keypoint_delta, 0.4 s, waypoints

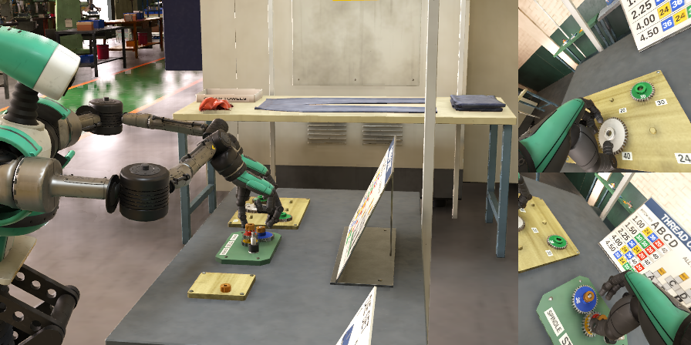R -12 554 1811, 0 100 0, 97 0 23, 42, tips 19 15 125, 24 72 126, 6 72 125, -10 40 66, -21 39 60. L -20 584 2103, 0 100 -1, -97 0 -23, 21, tips 16 -21 107, 17 -72 108, 6 -43 74, -10 -40 66, -22 -39 60. Camera 619, 0 23 97, 100 2 0

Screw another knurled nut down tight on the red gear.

R514501490510499502492499498t496510498i500500500m500500500r500501499l500500500 L500500500505500501496500499t500500500i500500500m500500500r500500500l500500500
